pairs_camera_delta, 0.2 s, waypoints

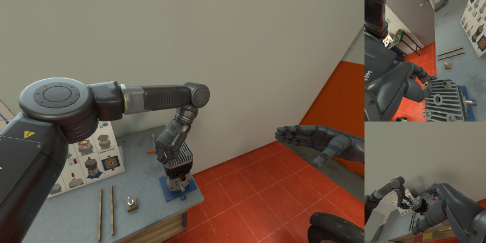R 302 60 362, -97 23 -1, -14 -55 82, 96, tips 15 -12 123, 21 106 124, 4 106 125, -13 107 122, -28 104 102. L -45 116 476, 0 80 60, 67 -45 60, 19, tips 15 -30 124, 24 -64 126, 6 -64 126, -10 -41 63, -21 -39 57. Base. Camera 638, 0 -79 -61

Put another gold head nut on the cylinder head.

R: position x=+0 y=+0 z=+0 rotation rx=+0.1 ry=-0.4 rz=-0.3 thumb thumb_x=+0 thumb_y=+0 thumb_z=+0 middle middle_x=+0 middle_y=+0 middle_z=+0 ring ring_x=+0 ring_y=+0 ring_z=+0 | L: position x=-1 y=-10 z=-8 rotation rx=+0.5 ry=-0.3 rz=-0.3 grip=+7 thumb thumb_x=+0 thumb_y=+4 thumb_z=+0 index index_x=+0 index_y=-3 index_z=+0 middle middle_x=+0 middle_y=-4 middle_z=+0 ring ring_x=+0 ring_y=+1 ring_z=+2 little little_x=+0 little_y=+0 little_z=+2 | base forward=+0 left=+0 turn_left=+0.0
